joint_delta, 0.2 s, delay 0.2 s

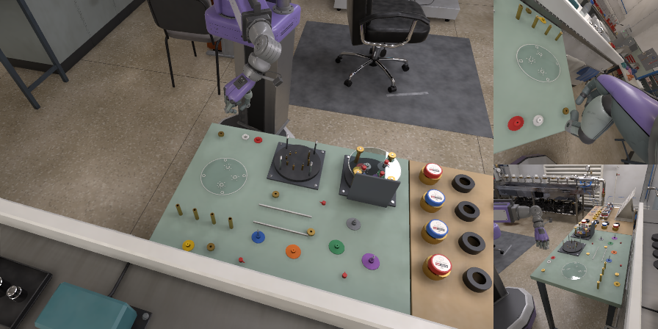R joints -46 86 7 -38 -81 71, 487 291 122, -6 -13 -99, 91 -41 0, 1, tips 18 33 104, 18 62 104, 6 36 86, -8 31 79, -18 32 71. Torso joints 706. Base. Camera 1157 788 852, -52 -37 -77, -54 84 -4

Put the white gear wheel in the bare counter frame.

R500471502498524518500t500500500i499500500m500499500r499500500l500501500
